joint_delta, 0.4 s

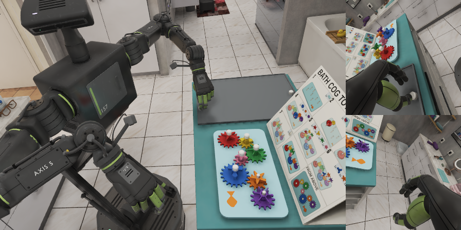R joints 99 72 -83 133 68 -85 68, 410 -266 182, -1 0 -100, 99 -13 -1, 45, tips 15 17 124, 24 76 125, 7 77 125, -10 40 66, -22 39 59. L joints 99 98 -112 134 90 -46 -19, 312 291 51, 0 1 -100, -64 77 0, 28, tips 15 -25 124, 23 -68 125, 7 -68 126, -10 -40 66, -22 -39 59. Torso joints 399. Base. Camera 685 -500 738, -43 64 -64, 88 46 -12

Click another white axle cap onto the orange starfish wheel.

R500500500501499500501501t500499499i500500500m500501500r500500500l500500500 L526529461490525495433500t500500500i500500500m500500500r500500500l500500500 B500500500
